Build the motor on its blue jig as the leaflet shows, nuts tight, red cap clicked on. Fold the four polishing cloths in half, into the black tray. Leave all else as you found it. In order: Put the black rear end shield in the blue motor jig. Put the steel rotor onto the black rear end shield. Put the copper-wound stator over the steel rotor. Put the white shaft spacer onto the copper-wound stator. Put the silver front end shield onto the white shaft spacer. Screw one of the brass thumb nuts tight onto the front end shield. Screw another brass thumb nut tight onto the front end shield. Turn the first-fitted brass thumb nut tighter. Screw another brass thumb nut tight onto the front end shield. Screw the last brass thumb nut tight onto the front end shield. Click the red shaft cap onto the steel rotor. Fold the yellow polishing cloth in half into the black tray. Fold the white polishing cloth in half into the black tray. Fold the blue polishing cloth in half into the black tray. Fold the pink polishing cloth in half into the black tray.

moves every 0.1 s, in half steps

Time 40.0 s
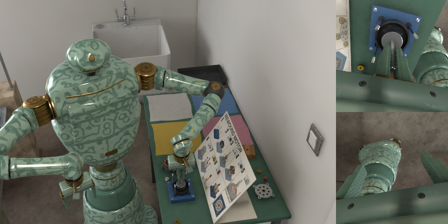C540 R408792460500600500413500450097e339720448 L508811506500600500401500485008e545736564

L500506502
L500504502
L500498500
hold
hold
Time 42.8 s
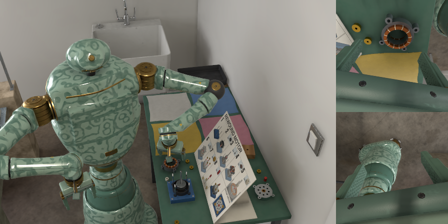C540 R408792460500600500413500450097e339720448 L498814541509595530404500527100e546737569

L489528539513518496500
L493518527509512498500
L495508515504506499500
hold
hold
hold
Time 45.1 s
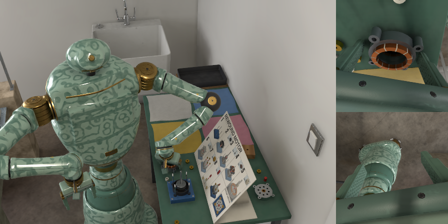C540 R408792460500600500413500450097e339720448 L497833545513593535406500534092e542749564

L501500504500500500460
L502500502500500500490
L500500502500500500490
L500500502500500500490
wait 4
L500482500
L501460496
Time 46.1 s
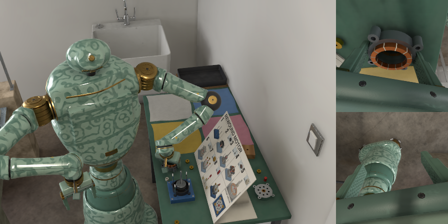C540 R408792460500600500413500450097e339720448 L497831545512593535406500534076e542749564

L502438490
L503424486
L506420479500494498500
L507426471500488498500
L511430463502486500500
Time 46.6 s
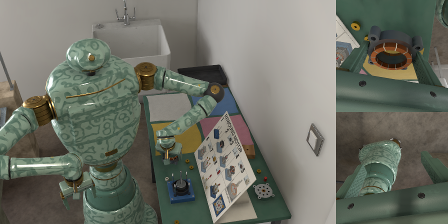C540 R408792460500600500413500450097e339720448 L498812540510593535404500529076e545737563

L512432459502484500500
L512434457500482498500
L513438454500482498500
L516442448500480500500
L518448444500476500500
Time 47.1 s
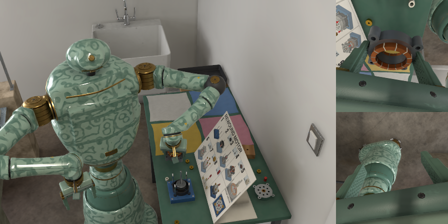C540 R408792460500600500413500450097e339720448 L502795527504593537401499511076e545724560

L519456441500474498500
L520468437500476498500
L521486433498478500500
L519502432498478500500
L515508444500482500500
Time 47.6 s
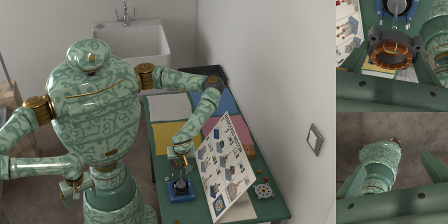C540 R408792460500600500413500450097e339720448 L507791509495593537401500489076e542720552

L512506459500488500500
L506502481
hold
hold
hold
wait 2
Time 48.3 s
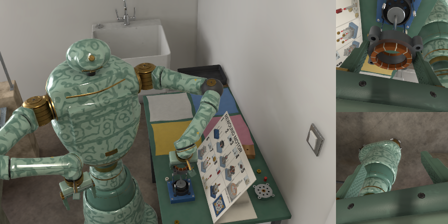C540 R408792460500600500413500450097e339720448 L508792505494593537401499485076e540721549

hold
L497496504
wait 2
L500496500
hold
L500500500
L498508500
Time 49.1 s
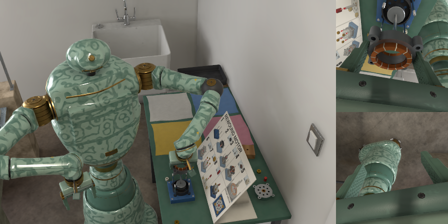C540 R408792460500600500413500450097e339720448 L508792506494593537401499485076e540721549

L498520500500498498500
L500528500
L500530498500498500500
L498530500
L498532500
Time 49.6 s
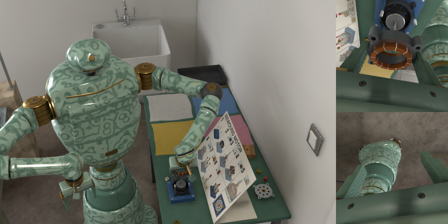C540 R408792460500600500413500450097e339720448 L508800505494593537401500484076e540726547

L500532500
L500528500
L500520502
L498510502
hold
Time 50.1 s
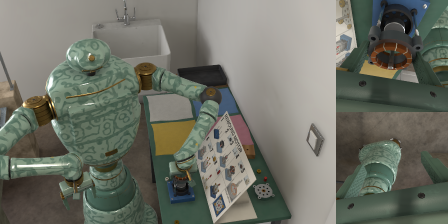C540 R408792460500600500413500450097e339720448 L508807505494593537401500484076e539730547

hold
L500496500
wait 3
L500498502
L499500504
L497504504
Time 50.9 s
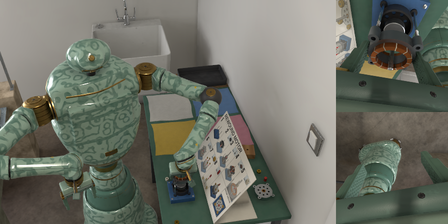C540 R408792460500600500413500450097e339720448 L508808506494593537401500484076e539731547

L498506502
L498506500
L500506500
L500506500
L500506502
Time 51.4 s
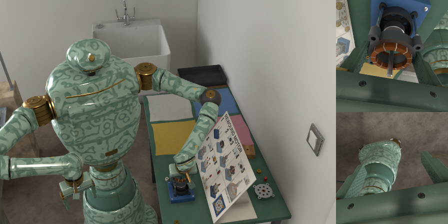C540 R408792460500600500413500450097e339720448 L508811506494593537401500484076e539732546

L498506502
L500506500
L500506500
L500506500
L498506502
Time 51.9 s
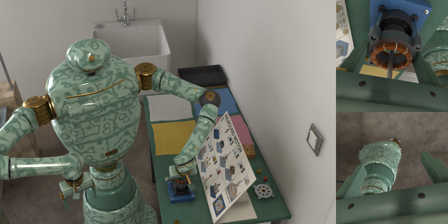C540 R408792460500600500413500450097e339720448 L508813506494593537401500484076e539734546

L498506502
L500508500
L500506500
L500506500
L500506502
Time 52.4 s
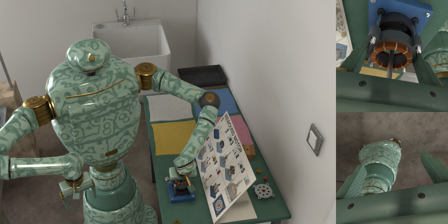C540 R408792460500600500413500450097e339720448 L508816506494593537401500484076e538735546

L498506502
L498506500
L500506500
L500506500
L500506500
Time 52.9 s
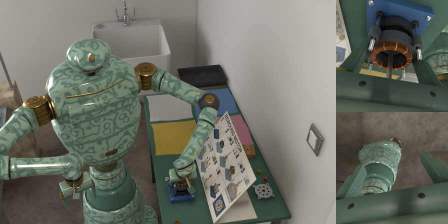C540 R408792460500600500413500450097e339720448 L508819506494593537401500484076e538737545

L500506502
L500506502
L500506500
L498506500
L498506502
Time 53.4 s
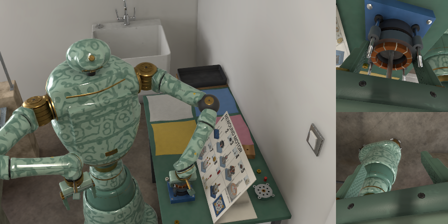C540 R408792460500600500413500450097e339720448 L508821506494593537401500484076e537739545

L500506502
L500506500
L500506500
L500506500
L500506500
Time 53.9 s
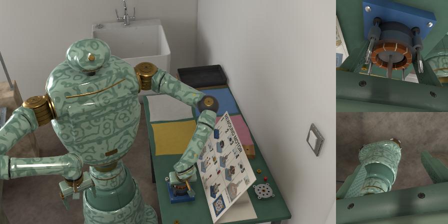C540 R408792460501600500413500450097e339720448 L508823506494593537401500484076e537740545

L500496500500500500500
hold
hold
hold
hold
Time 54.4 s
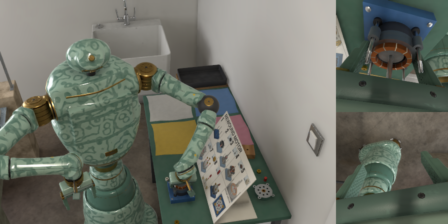C540 R408792460500600500413500450097e339720448 L508823506494593537401500484076e537740545

hold
L500500502500500500519
hold
hold
hold
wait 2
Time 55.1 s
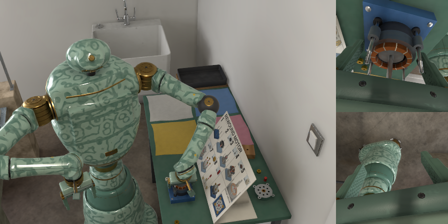C540 R408792460500600500413500450097e339720448 L508823506494593537401500484095e537740545

L500482500
L500462500
L500444502
L499434504
L497436507498502500500
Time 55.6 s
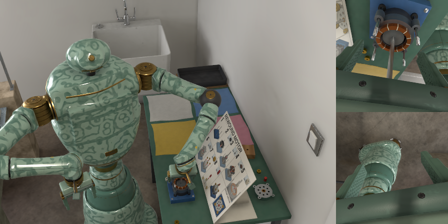C540 R408792460500600500413500450097e339720448 L508810506494593536401500484095e539733547

L493444515494504499500
L486462530488510498500
L482476543482514499500
L477490549478518500500
L473500546476520500486
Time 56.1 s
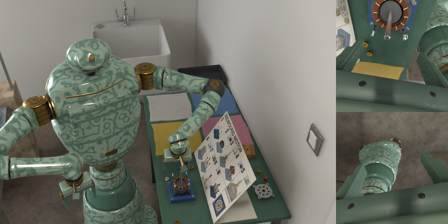C540 R408792460501600500413500450097e338720448 L503803515499598521400500496095e544728558

L468510541478522500500
L465516534479522502484
L464520528481522503500
L465524526483522503487
L470534521486518501500
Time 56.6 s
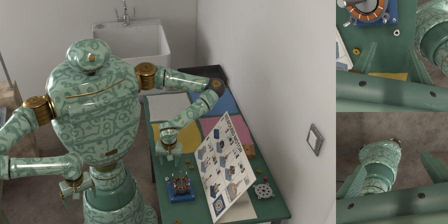C540 R408792460501600500413500450097e338720448 L494809523500600503401500517054e546734568

L477546514489512502486
L486558508
L493566503498502500494
L496554499
L496536499
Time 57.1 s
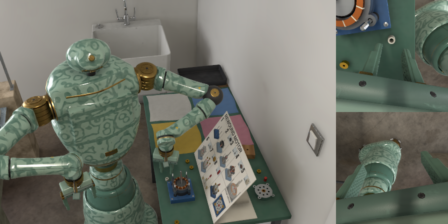C540 R408792460500600500413500450097e339720448 L492824525500600500402500521034e544743568

L498518502
hold
hold
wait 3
L502498500
hold
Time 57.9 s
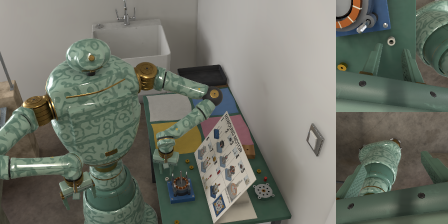C540 R408792460500600500413500450097e339720448 L492825525500600500402500521034e544745568

hold
L500500500
hold
L500500500500500500497
L500506500500500502497
L500514500
L500524500
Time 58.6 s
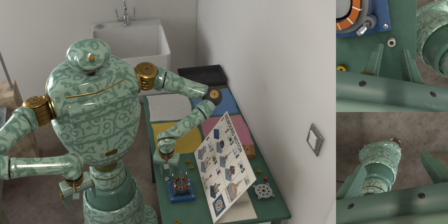C540 R408792460500600500413500450097e339720448 L492827525500600500402500521031e544746568

L500528498500502500500
L500530498
L500530498500500500497
L500524500
L500516502
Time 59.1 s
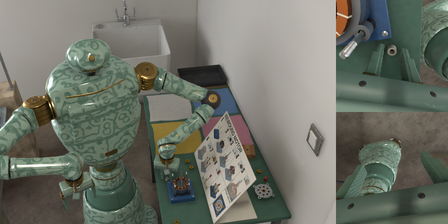C540 R408792460500600500413500450097e339720448 L492835524500600500402499522028e542750567

hold
hold
hold
L500500500500500500497
hold
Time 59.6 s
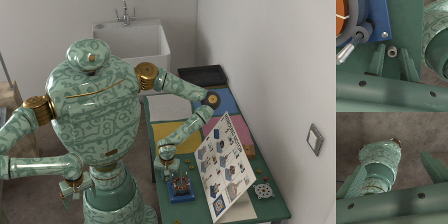C540 R408792460500600500413500450097e339720448 L492836524500600500402500521025e542750567

L498500502500500500497
hold
L500498502500500500497
hold
L500498500500500500497
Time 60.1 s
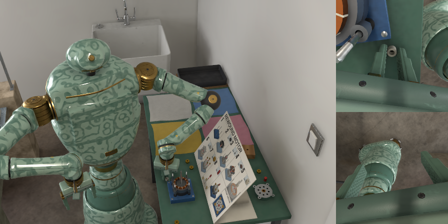C540 R408792460500600500413500450097e339720448 L492835525499600500402499521016e542750567

hold
L500500500500500500497
hold
L500500500500500500497
hold
L500500500500500500497
L500500500500500500497
L500500500500500500497
L500500500500500500497
L500500502500500500497
L500500502498500500497
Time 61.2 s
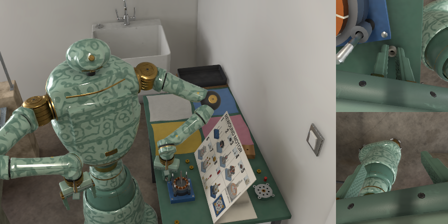C540 R408792460500600500413500450097e339720448 L492835524499600500402499522014e542750567

L500500502500500500497
L500500500500500500497
L500498500500500500497
L500482500
L500464498500500500497
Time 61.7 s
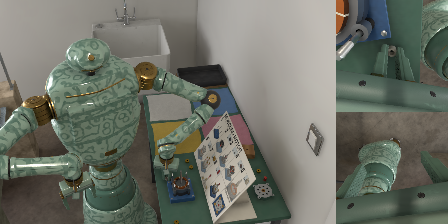C540 R408792460500600500413500450097e339720448 L492834524499600500402499522014e542750567

L500446498500500500497
L502432498500500500497
L505426495500498500497
L508428489500494500497
L511428484502490498497
